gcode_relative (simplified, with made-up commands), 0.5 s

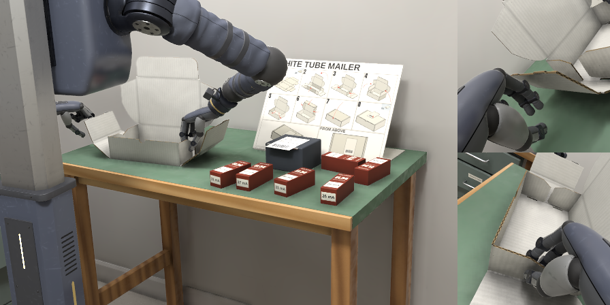R 471 -49 844, -27 14 -95, 12 99 12, 0, tips 14 40 124, 23 51 124, 1 53 126, -10 43 56, -22 42 50. L 465 328 866, 37 -28 -89, -70 54 -47, 18, tips 15 -30 124, 23 -63 126, 6 -63 126, -10 -40 66, -21 -39 59. Base. Camera -1080 -984 1355, 85 44 -28, 45 -89 -4

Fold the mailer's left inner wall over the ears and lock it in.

T2 G91 G1 X-0.1 Y-84.2 Z27.7 A-6.9 B-8.1 C-18.5 S17.5
